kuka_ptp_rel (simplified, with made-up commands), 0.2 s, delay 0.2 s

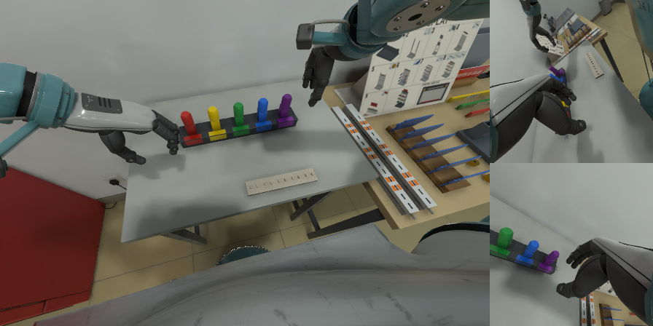R joints 144 57 -112 136 77 -87 96, 461 -240 187, 0 0 -100, 94 -34 0, 45, tips 15 16 125, 24 77 125, 7 77 126. L joints 121 57 -95 131 103 -54 -1, 402 111 153, 1 0 -100, -25 97 0, 45, tips 15 -17 124, 23 -77 125, 6 -77 125. Torso joints 189. Base. Camera 185 -16 424, 48 -12 -87, -25 -97 0

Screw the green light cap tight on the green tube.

END
